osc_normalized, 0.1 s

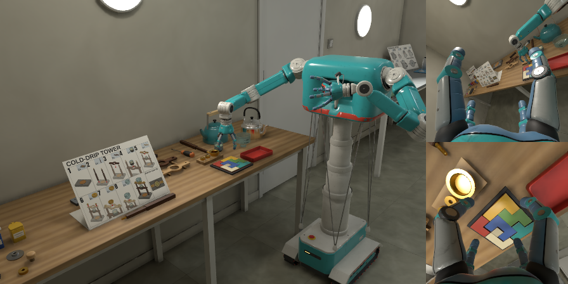R 523 -408 103, -2 -1 -100, 1 100 -1, 99, tips 0 -57 124, 57 0 124, 0 56 123, -60 0 123. L 424 61 446, 43 -89 -14, -90 -43 -1, 126, tips 0 73 123, 73 0 123, 0 -73 123, -73 0 123. Base. Camera 1897 952 864, -64 -68 -36, -72 69 -4

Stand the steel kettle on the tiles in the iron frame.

[0.000, 0.000, 0.000, 0.000, 0.000, 0.000, -0.57, 0.000, 0.000, 0.000, 0.000, 0.000, 0.000, 0.000, 0.000, 0.000, 0.000, 0.000, 0.000, 0.000, 0.000, 0.000, 0.000, 0.000, 0.000, -1.00, 0.000, 0.000, 0.000, 0.000, 0.000, 0.000, 0.000, 0.000, 0.000, 0.000, 0.000, 0.000, 0.000, 0.000, 0.000]
